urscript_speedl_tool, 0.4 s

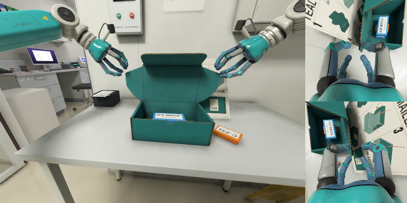R 259 28 416, -64 68 37, 72 35 59, 37, tips 0 -25 123, 25 0 123, 0 25 123, -25 0 123. L -125 27 456, 71 67 23, 55 -32 -77, 37, tips 0 25 123, 25 0 123, 0 -25 123, -25 0 123. Base. Head 6 21. Camera 1050, 0 35 94, 100 0 0

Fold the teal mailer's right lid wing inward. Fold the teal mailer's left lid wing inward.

speedl(in_tool([-0.032, -0.014, 0.041, -0.02, 0.03, 0.02]), a=5) # right
rq_move(208) # right
set_thumb([0.000, 0.019, 0.000]) # right
set_index([-0.017, 0.000, 0.000]) # right
set_middle([0.000, -0.019, 0.001]) # right
set_ring([0.017, 0.000, 0.000]) # right
speedl(in_tool([-0.014, 0.017, 0.047, -0.01, 0.03, 0.04]), a=5) # left
rq_move(204) # left
set_thumb([0.000, -0.018, 0.000]) # left
set_index([-0.016, 0.000, 0.000]) # left
set_middle([0.000, 0.018, 0.000]) # left
set_ring([0.016, 0.000, 0.000]) # left
set_base([0.000, 0.000, 0.000])
set_head([0.00, 0.00])
